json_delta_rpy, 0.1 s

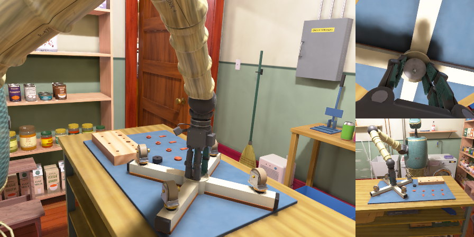R 698 -307 80, 0 0 -100, 87 50 0, 50. Base. Camera 205 -921 449, 54 81 -25, 84 -54 5

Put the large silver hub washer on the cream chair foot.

{"arm": {"grip": 0.58}}
